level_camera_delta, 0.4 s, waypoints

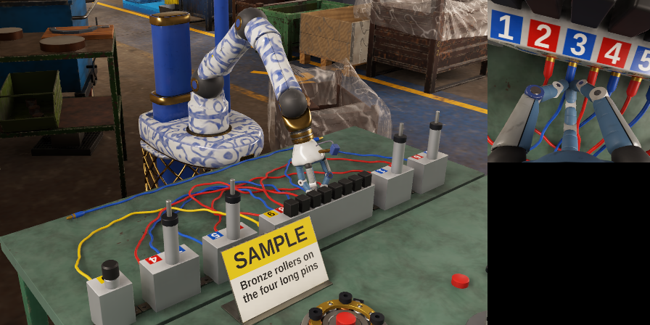R 193 708 1388, 28 93 -24, -91 18 -36, 0, tips 0 -9 147, 6 5 148, -2 6 143. Base. Camera 764, 0 40 91, 100 1 0

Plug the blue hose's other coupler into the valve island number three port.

R501498498498500499564t500543460i454472433m538474447 B500500500
